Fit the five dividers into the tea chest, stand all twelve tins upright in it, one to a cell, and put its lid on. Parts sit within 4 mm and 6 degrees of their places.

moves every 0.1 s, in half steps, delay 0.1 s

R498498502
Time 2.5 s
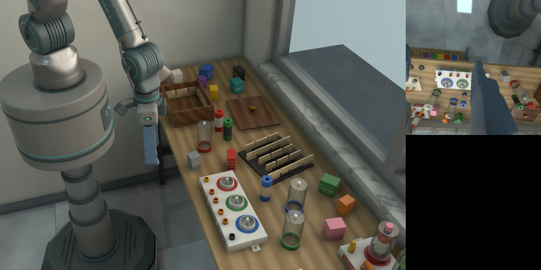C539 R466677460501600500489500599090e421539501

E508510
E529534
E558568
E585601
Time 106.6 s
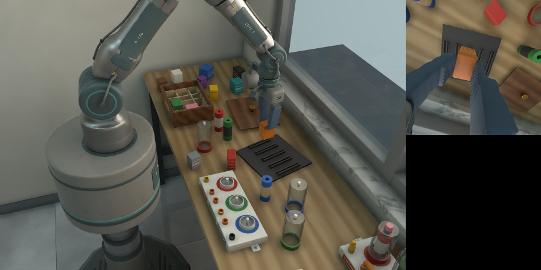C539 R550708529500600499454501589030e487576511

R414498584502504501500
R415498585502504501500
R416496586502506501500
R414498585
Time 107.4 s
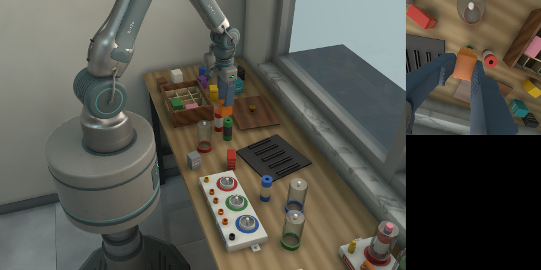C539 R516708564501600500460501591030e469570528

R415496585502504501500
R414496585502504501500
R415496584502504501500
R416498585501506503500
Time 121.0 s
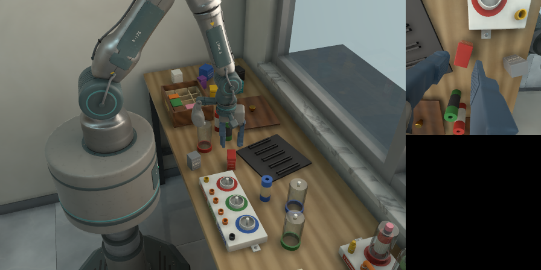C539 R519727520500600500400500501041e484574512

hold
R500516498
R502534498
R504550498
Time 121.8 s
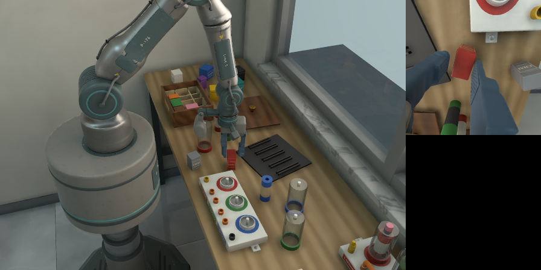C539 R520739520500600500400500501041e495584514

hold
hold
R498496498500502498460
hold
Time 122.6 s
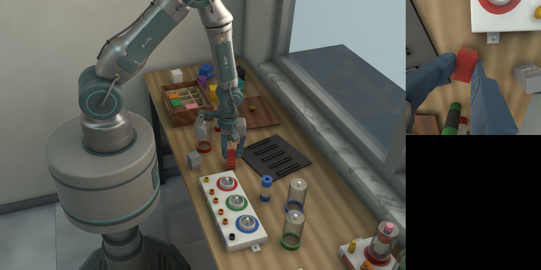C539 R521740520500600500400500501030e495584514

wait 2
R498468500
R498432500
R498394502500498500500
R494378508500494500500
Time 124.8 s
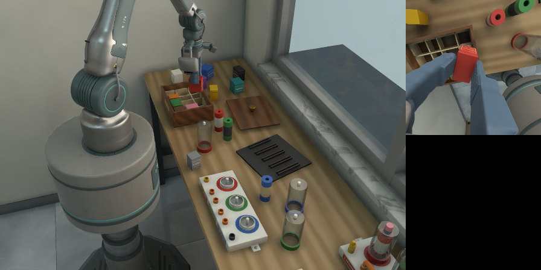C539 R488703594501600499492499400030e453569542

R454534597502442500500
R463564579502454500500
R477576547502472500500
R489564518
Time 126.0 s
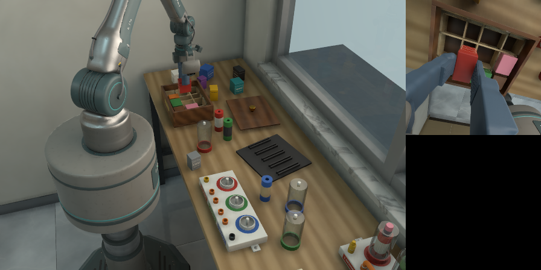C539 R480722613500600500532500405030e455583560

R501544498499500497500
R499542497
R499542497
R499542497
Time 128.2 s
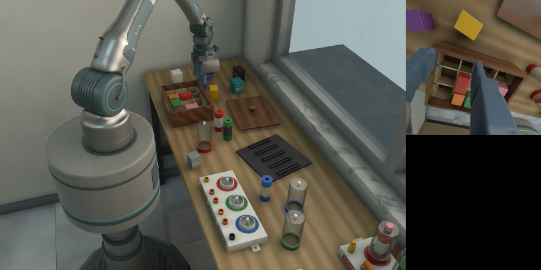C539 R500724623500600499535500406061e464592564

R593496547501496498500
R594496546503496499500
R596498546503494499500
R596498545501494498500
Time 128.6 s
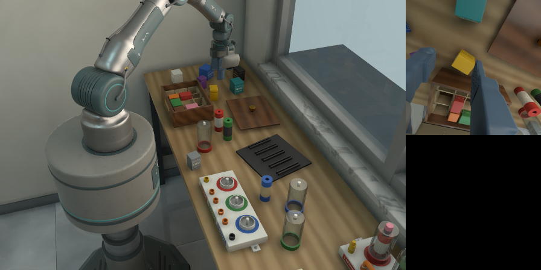C539 R520724633499600499538500407061e474604568

R590500543
R568510535501498498500
R543518521503498499500
R518514508
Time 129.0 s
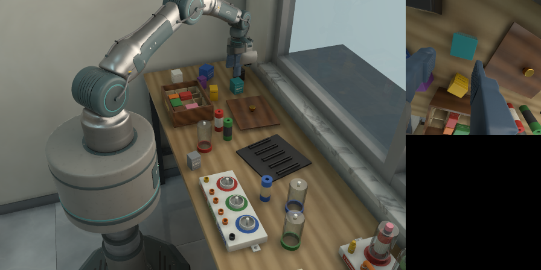C539 R537726641499600499541500409061e483624572

hold
R498496499
R498496499501500498500
hold
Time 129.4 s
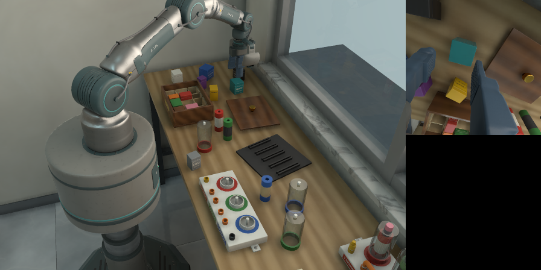C539 R538727642500600500541500409061e484625572

R499508497
R503526497
R507542499500498500500
R506548501
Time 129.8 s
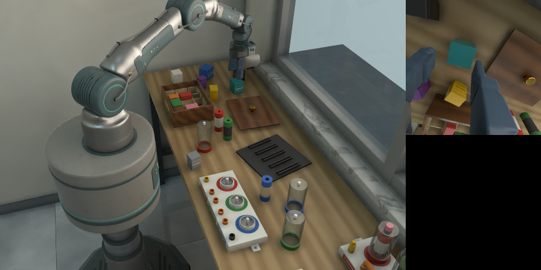C539 R538731642500600500541500409061e484627573

R502544501
R498534499
R496520500
R497506501
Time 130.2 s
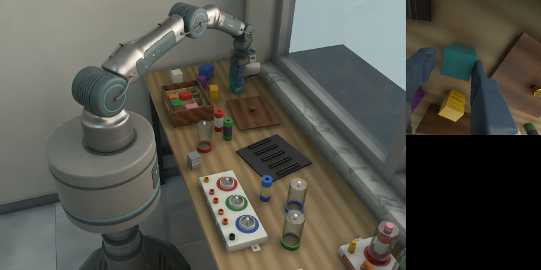C539 R539739642500600500542500409061e486634574

hold
hold
R497496497500500500460
R497496497500500500460
R497496497501500498460
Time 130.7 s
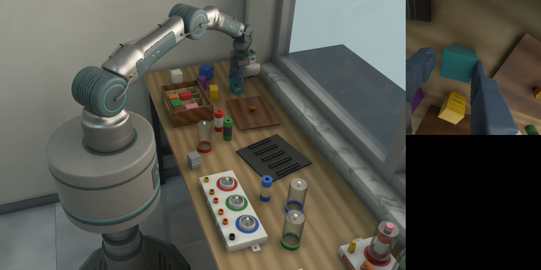C539 R539740643500600500542500409061e486635575

R499496497501500498460
R499496497500500500490
R499498497500500500490
R497496497500500500490
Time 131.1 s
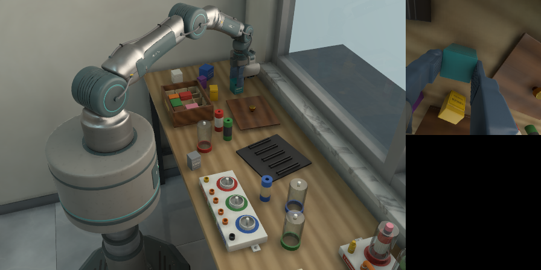C539 R539740643500600500542500409050e486635574

hold
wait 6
R497496497
hold
hold
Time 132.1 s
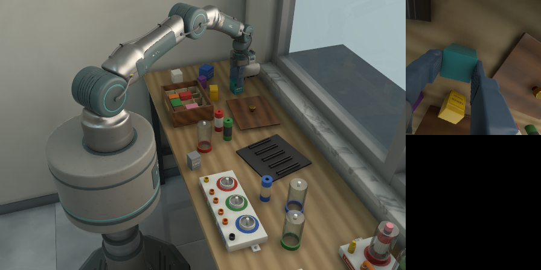C539 R539740642500600500542500409050e486635574

hold
R497466497
R495432498500502500500
R486394496500508500500
R473384492500516500500
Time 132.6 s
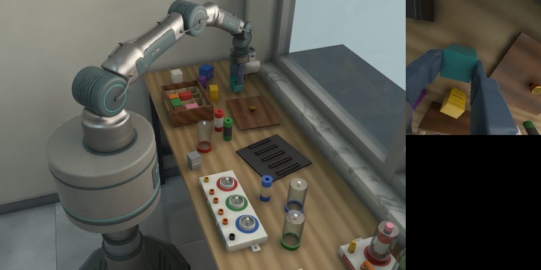C539 R539732642500600500541500409050e484627573

R450396485500534500500
R424422479500550500500
R409458476499560502500
R405482477500564502500
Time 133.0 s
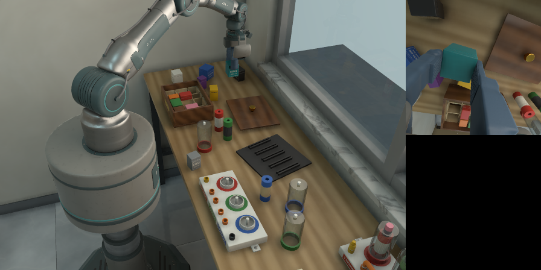C539 R527714640501600500515500401050e475606569

R406498475500564502500
R403498476500564500500
R404494475500564500500
R405494474500566500500
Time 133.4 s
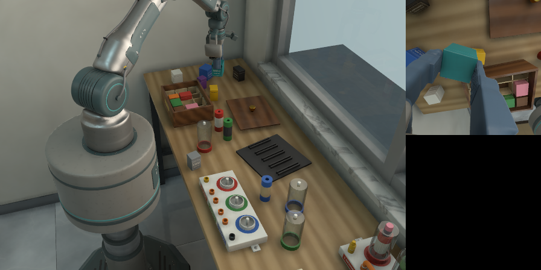C539 R508713635501600500471501404050e466595566

R405496476501566502500
R404498475501564502500
R404496475501564502500
R406496475500564500500
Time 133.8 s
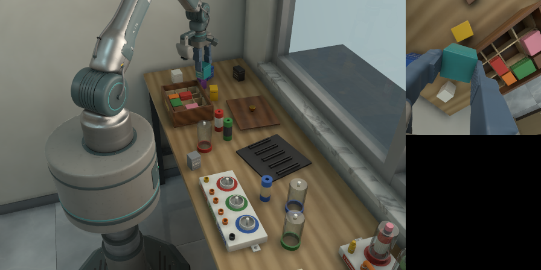C539 R490713631500600501432501427050e456587564

R406496475500564500500
R412502477500560500500
R436518483502544501500
R465534491502524501500
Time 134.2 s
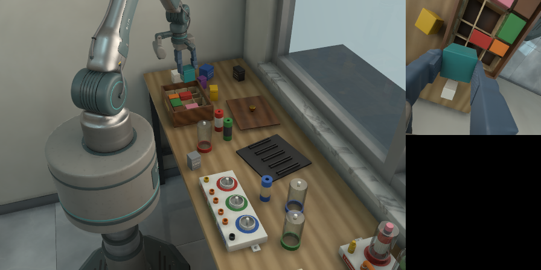C539 R472714626501600501407501462050e448582563

R487530495
R497510497500502500500
R499496497
R499496497500500500500
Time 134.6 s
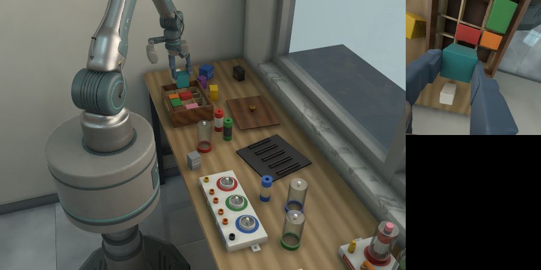C539 R469719626501600501405501468050e448584564

hold
hold
R499496497
R499500497
R499516497499500502500
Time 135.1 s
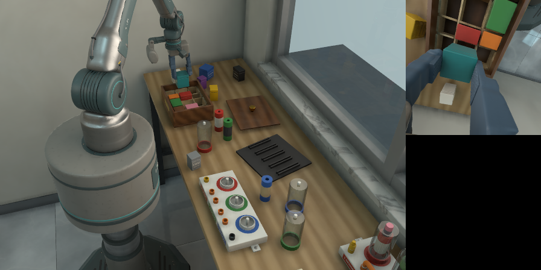C539 R469719626501600501405501468050e448584564

R498536499501500504500
R498546499
R501544498
R499542496
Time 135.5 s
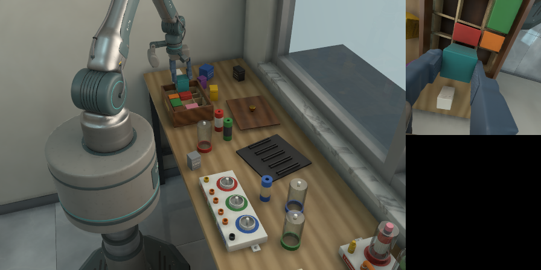C539 R469726626498600501405499468050e450589569

R499542497
R497540497
R498536499500500500510
R499522497500500500507
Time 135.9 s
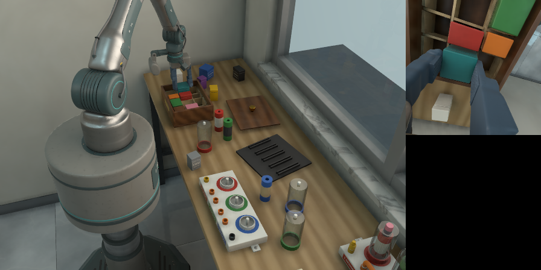C539 R469735626499600501405499468050e451595573

hold
hold
hold
hold
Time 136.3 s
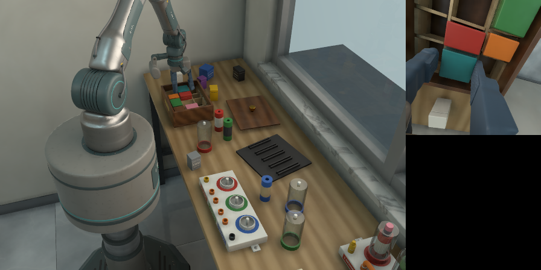C539 R469737626498600501405499468057e452596573

R496468499
R495442503500500500496
R491426520499500502500
R487436540499498504500
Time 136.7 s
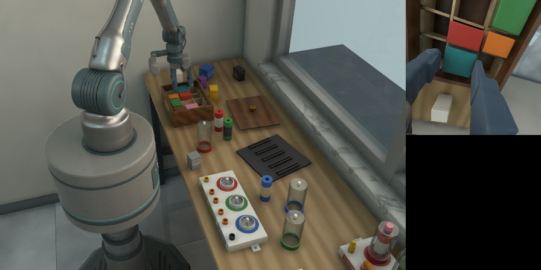C539 R469732626498600501405499468053e450592571

R481460572498498508500
R474484590495496509500
R470500602494496511500
R471500602494496511500
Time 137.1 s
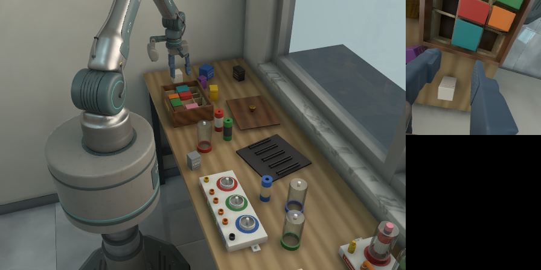C539 R466724639494600499406494467053e448594573

R471498600496496511500
R474498597497496509500
R478502577499496508500
R483506556500498506500
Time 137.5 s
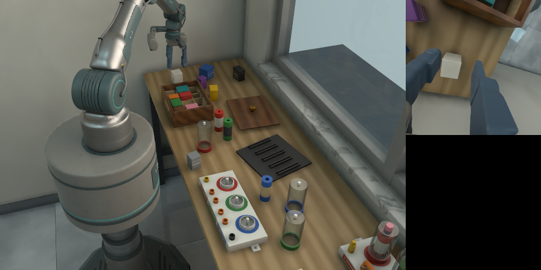C539 R460724662486599494408485464053e447615586

R490504526
R496500509
hold
hold
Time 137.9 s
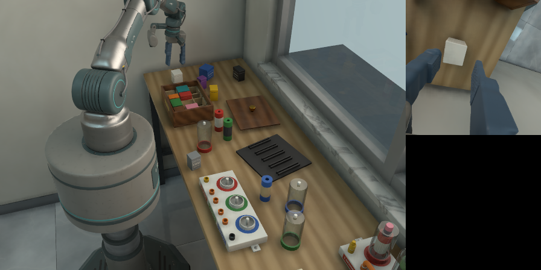C539 R458725667484598493409482464053e447620588

hold
hold
R504526500500498500500
R510552502
R510564502
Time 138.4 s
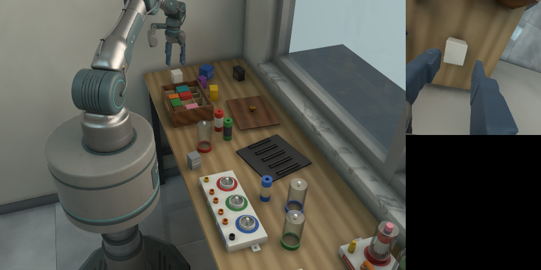C539 R458726668484599494409483463053e448621589

R506548500
R501526498
hold
hold
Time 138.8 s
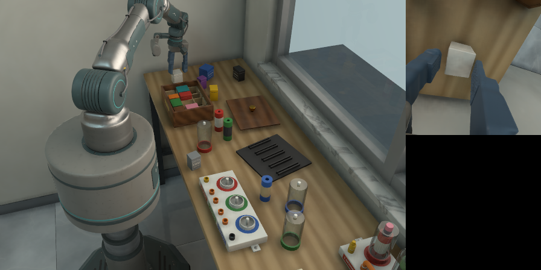C539 R460737668484598493409482463053e449629591

R499496497501500498460
R499498497501500498460
R499498497500500500460
R499498497500500500460
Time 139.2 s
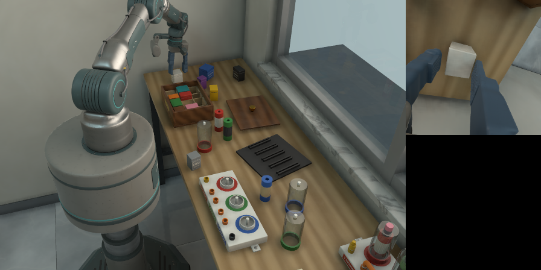C539 R460737668484599494409483463042e449629591

R499496497500500500490
R497496497500500500490
R497496497500500500490
hold
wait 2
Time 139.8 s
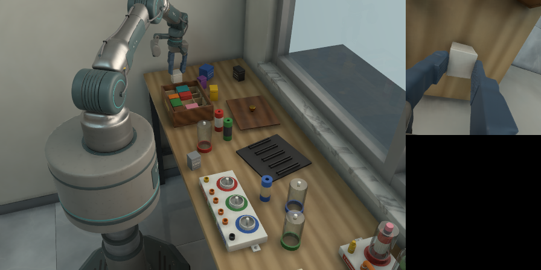C539 R460737668484599493409483463042e449629591

hold
R499468497
R500438496
R498408484
R497402471
R495406448500502500500
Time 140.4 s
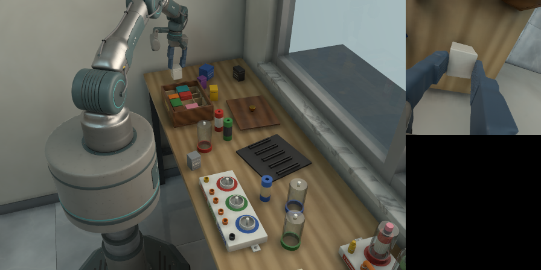C539 R460728667484599494409483463042e448622588

R495422427
R492446406500504500500
R491466396
R492484392498504499500
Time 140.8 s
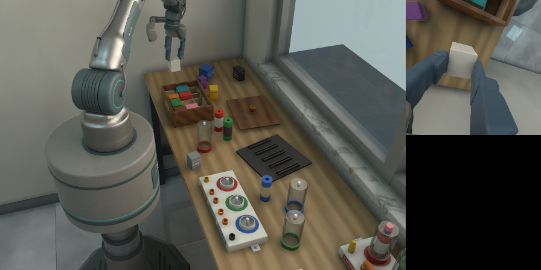C539 R459712652484599495408484465042e447596575

R492492390497504501500
R491500390497504501500
R491504395500504500500
R495520424
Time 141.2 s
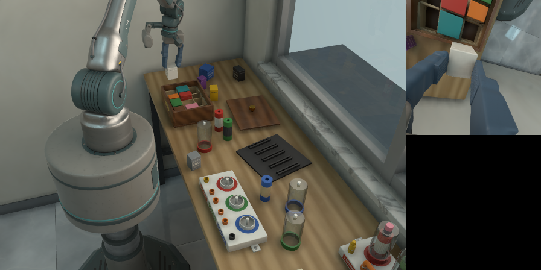C539 R458711633484599495407483467042e446586566

R496532456
R497528484497500501500
hold
hold
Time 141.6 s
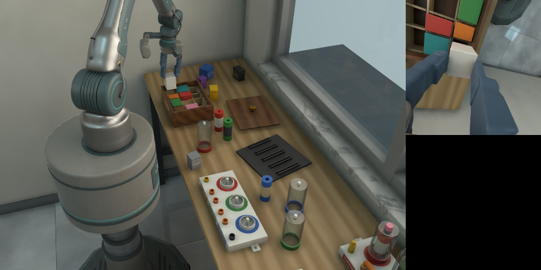C539 R457716622484599495407483468042e447583564

hold
R497520501
R497542503500502500500
R497552501
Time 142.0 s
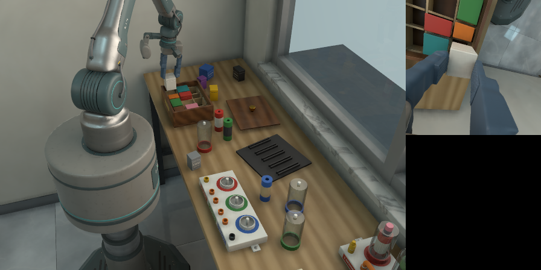C539 R457717622484599495407483468042e447584564

R498546499
R499540497
R498536499500500500510
R498522499500500500507
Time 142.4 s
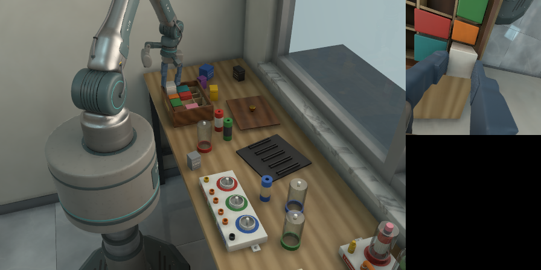C539 R457728623483598495407483469042e449590570

R499508497
hold
hold
R496496499
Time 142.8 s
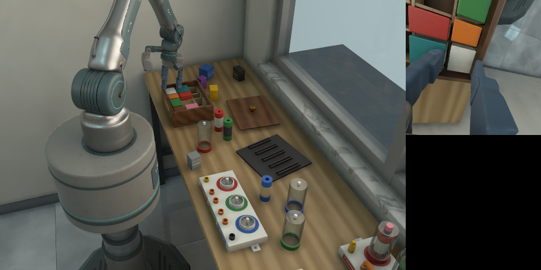C539 R457731623483598495407482469049e449592571

R494496498
hold
hold
R499498497
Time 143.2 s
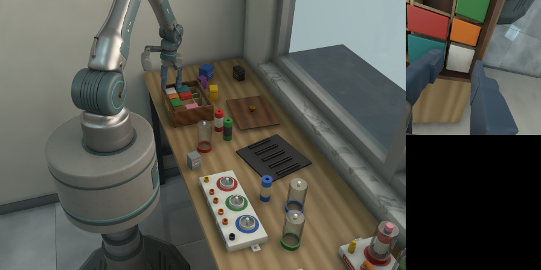C539 R456731623483598495407482469049e449592571

hold
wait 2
R500470500500502500492
R504448506501508498500
R526452529501528496500
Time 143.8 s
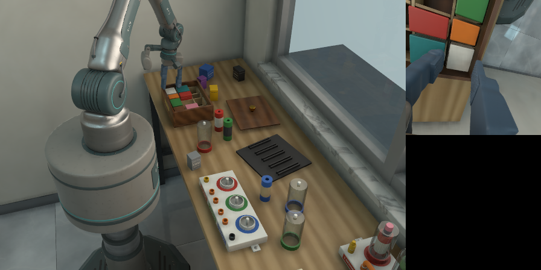C539 R457726623483599495406483471049e448589569

R547480552502548492500
R564498569500560490500
R565500569499562490500
R564498568500564490500
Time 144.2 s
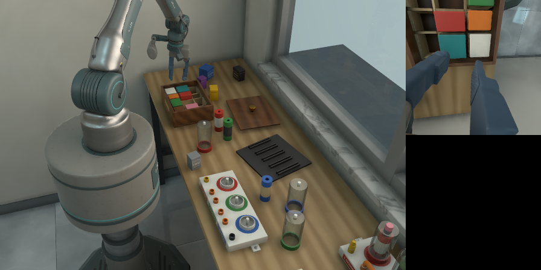C539 R468724635488599500401488508041e452593571

R562498567501564490500
R562498567498564488500
R564498568496562489500
R564498565497562488500
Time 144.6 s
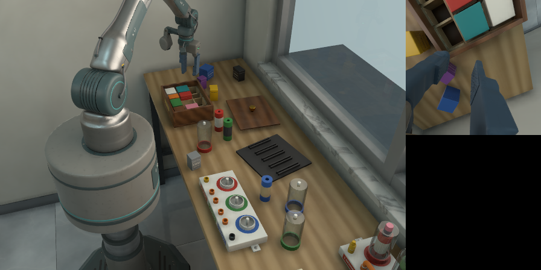C539 R481724649495600501413495550041e456603577

R560500560497558490500
R543508545498544494500
R526518528499528496500
R510514512500514497500
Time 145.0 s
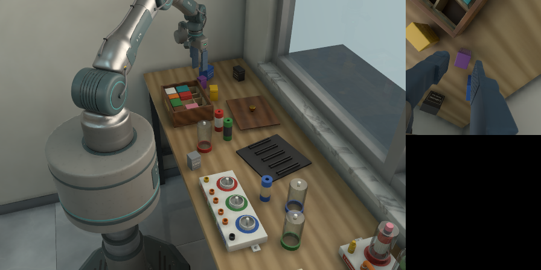C539 R490725659499600500432500574041e459613581

R502504501
hold
hold
hold
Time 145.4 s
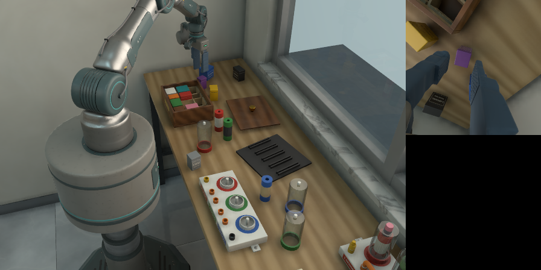C539 R491727660500600500435500576041e460616583

R504528498
R510556498
R511568496
R507548498
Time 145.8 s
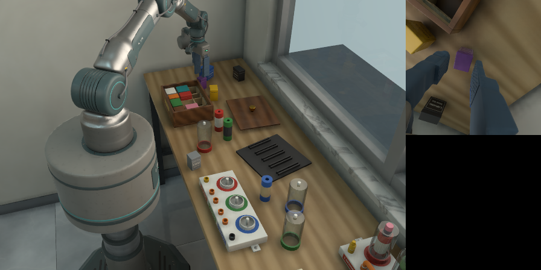C539 R493734660500600499435501576041e461620584

R500524494
R498506496
hold
R498496499500500500460
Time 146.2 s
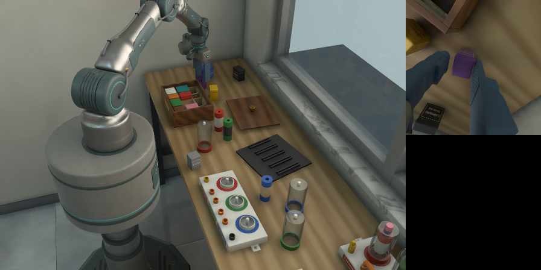C539 R493740659500600500435500576041e462625585

hold
hold
hold
hold
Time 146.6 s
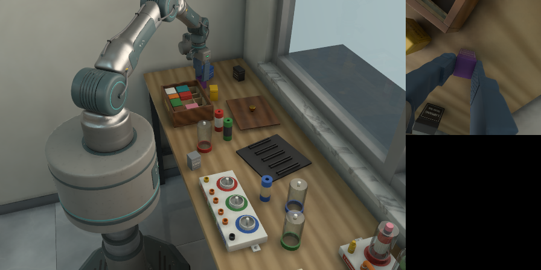C539 R493740660500600499435500576030e462625585

hold
R500468497
R498436496
R499402492501502498500
R495396481500504500500
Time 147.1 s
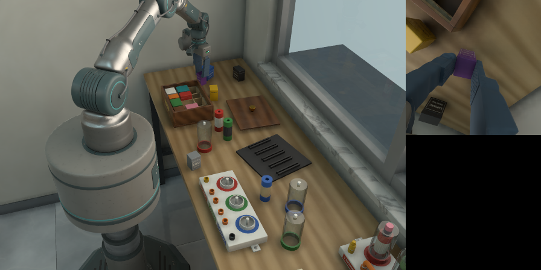C539 R493732659500600500435500576030e461621584

R495402456500512500500
R490422430500522500500
R488448405500530500500
R485472394499534502500
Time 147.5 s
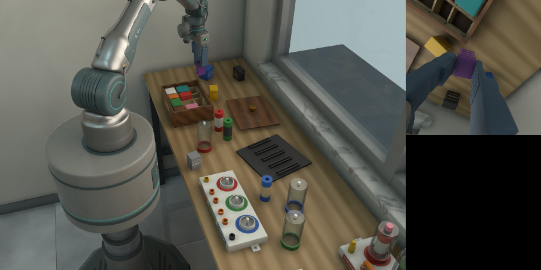C539 R492715649501600501444500583030e459603576

R485492389499534502500
R487504395500532500500
R490520422500524500500
R495532455500514500500
